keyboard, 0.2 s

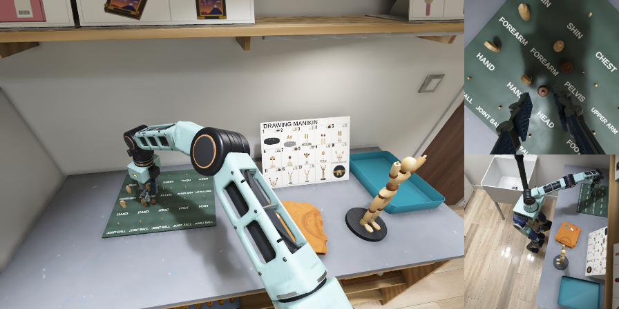R -327 634 539, -14 99 6, 40 0 92, 34. Base. Head 3 39. Camera 1492, 0 63 78, 100 0 0

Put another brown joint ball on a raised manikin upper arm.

> a1 f2 j1
